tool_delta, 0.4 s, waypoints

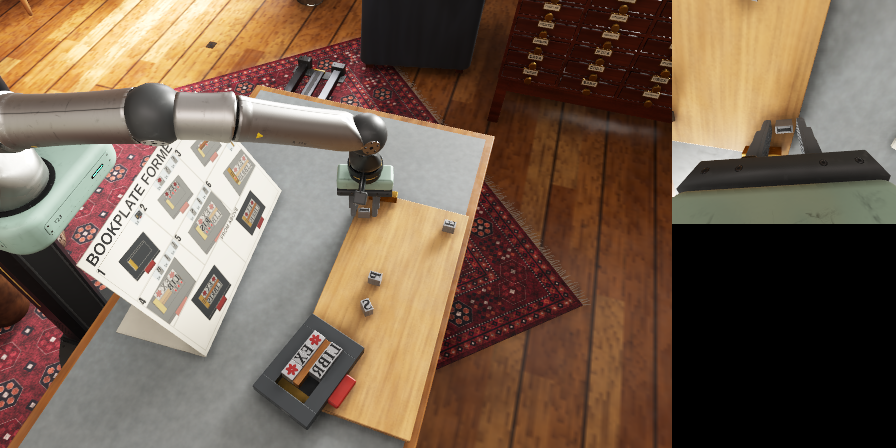R 37 885 692, 0 100 0, -100 0 6, 35. Base. Camera 927, -2 80 59, 100 3 0

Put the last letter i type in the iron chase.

R500500500500500500485
